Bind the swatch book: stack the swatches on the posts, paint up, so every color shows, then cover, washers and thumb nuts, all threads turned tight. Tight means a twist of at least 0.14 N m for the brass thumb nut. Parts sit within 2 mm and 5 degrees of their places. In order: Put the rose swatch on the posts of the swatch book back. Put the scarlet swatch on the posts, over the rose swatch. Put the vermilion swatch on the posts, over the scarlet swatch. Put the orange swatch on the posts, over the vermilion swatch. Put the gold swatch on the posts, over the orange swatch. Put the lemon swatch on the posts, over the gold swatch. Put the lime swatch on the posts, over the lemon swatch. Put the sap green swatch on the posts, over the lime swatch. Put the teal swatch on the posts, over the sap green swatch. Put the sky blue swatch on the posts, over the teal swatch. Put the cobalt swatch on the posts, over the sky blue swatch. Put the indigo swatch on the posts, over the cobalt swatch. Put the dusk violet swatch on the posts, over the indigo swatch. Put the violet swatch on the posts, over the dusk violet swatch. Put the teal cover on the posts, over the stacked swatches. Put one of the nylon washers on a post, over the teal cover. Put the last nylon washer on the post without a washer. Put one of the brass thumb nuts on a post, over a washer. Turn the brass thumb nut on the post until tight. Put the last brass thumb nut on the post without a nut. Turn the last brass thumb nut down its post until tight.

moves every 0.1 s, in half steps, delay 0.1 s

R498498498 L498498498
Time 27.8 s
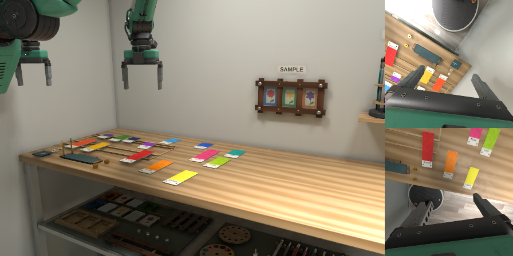C512 R451528536499600500599501483110e472418463 L341527570500600499401500517110e292395548

B500498498
B502492491
B504483482
B505474474
R508502497 L508500497 B506466466
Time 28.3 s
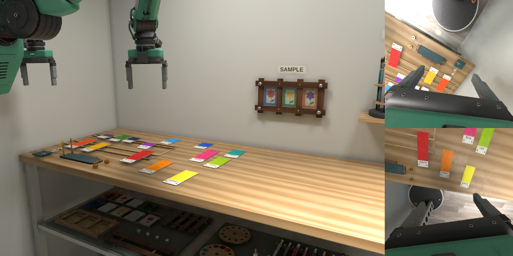C512 R457528532500600500598500479110e476418460 L349527570500600499402500520110e298395549

B507459459
B507453452
B508447447
B509443443
B509440439
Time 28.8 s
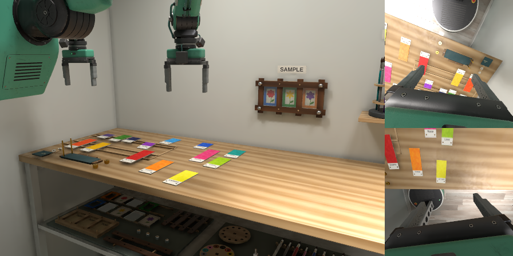C512 R493528506499600500593501463110e496418434 L393527562500600499407500537110e336395551

B509439437
B509437436
B509438437
B509440439
B509443442
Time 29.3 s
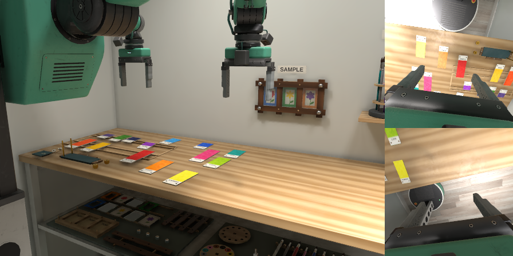C512 R532528462499600500581501442110e517418392 L448527540499600500419499558110e389395543

B508448447
B507453452
B507458457
B506466465
B505474473
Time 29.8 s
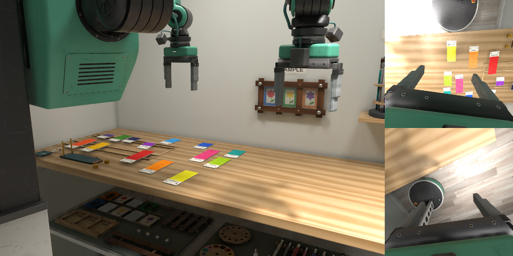C512 R554528422499600501569501428110e527418354 L486527515499600500431499572110e431395528

B503482481
B502490490
hold
hold
hold
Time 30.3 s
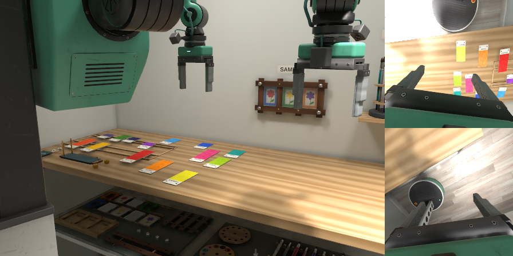C512 R559528412499600501566501424110e529418342 L495527507499600500434500575110e443395521

hold
hold
hold
hold
hold
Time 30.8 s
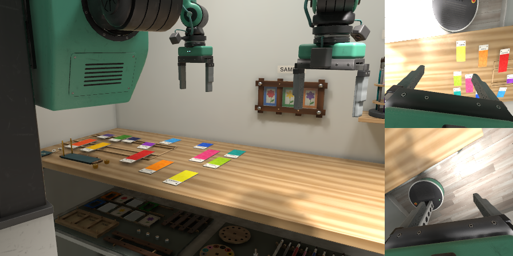C512 R559528411499600501565501424110e529418342 L495527507499600500434499575110e444395521

hold
hold
L498498498
L501500492496496499500
L507500481491488495500
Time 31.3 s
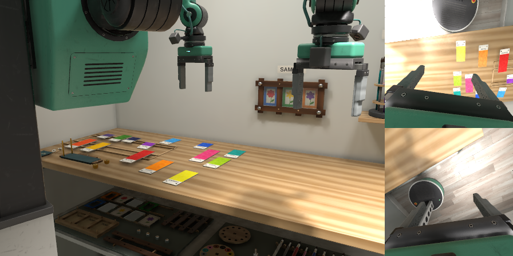C512 R559528412499600500566501424110e529418342 L495527507499600500434500575110e444395521

L513500468483478495500
L520498456477468493500
L526494447470458492500
L535488438462450492500
L542480433455440495500
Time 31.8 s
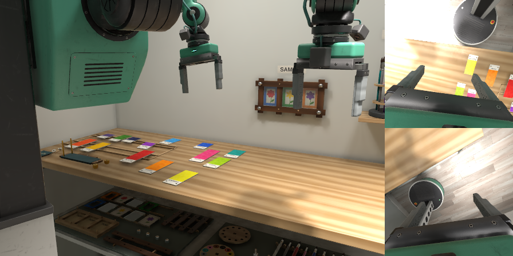C512 R559528412499600500566501424110e529418342 L501526496508598480416517551110e444398528

L550470434449430498500
L559460438441422501500
L567450449434414508500
L574440466427406515500
L579434488420402520500
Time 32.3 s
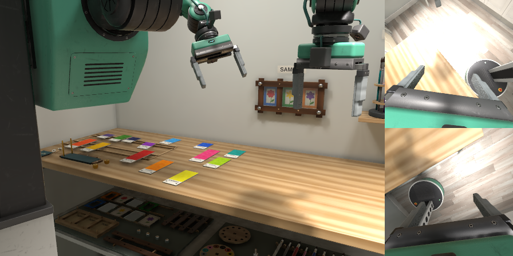C512 R559528412499600500566501424110e529418342 L518516479532578447406519471110e444408546

L581434514415396527500
L580438544408392536500
L576448571401392544500
L564464599394392549500
L550486624393392553500e459602575
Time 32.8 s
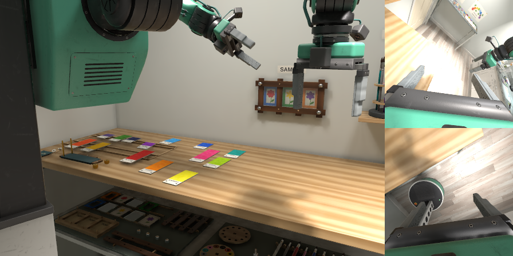C512 R559528412499600501566501424110e529418342 L540501489569549446480442421110e439428569

L530510641389392558500e452598566
L506532645388394560500
L489556641391398557500
L487582623409404553500
L488600605428412547500e489604518
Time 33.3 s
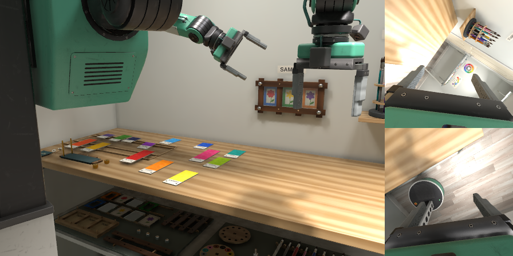C512 R559528412499600500566501424110e529418342 L545510526581554476559425530110e425455587

L484610592438414544500e494602511
L469614586442414541500e491592505
L454614582447414539500e486586502
L441614574451416538500e484586498
L431610563455418537500e483582495
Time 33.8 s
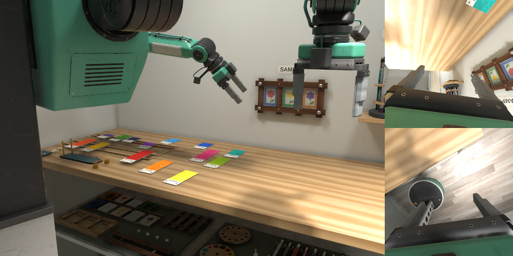C512 R559528412499600501566501424110e529418342 L538541551562579499523483596110e421481590

L423606554461420536500e481574493
L422598542467424535500e480568491
L420588535473430533500e478560491
L419580527477436532500e480556489
L422570522482442529500e480550489
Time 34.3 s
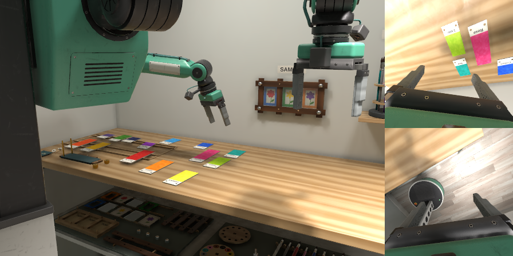C512 R559528412499600500566501424110e529418342 L518568564529596505453510588110e414501589

L427558515486450526500e484540490
L437548512490456524500e486536490
L446538506491464520500e489528492
L456530505495472517500e491524491
L466522503496480513500
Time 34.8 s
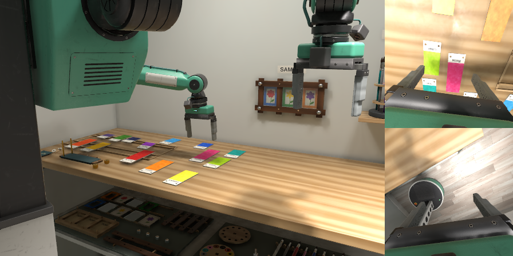C512 R559528412499600500566501424110e529418342 L501582567505600501420503559110e408512586

L478512501497488507500
hold
hold
L498498498500500500500
hold
L498504500500500500486
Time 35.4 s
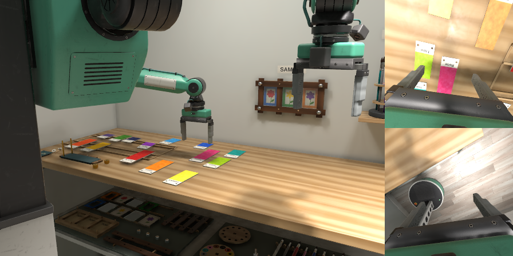C512 R559528412499600500566501424110e529418342 L497585568500600500415500553110e407514586

L496520501
L494540499500500500478
L494556499
L494562499500500500492
L494560501
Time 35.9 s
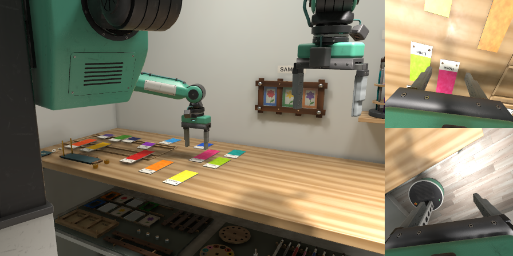C512 R559528412499600500566501424110e529418342 L497593568500600500415500553076e407517584

L494552501502500500500
L496532501
L498518498
hold
L498500500
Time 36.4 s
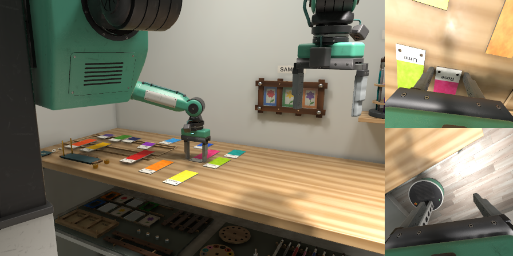C512 R559528412499600500566501424110e529418342 L496605568500600500415500553069e408523581

hold
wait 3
L496498499
hold
L496498501
hold
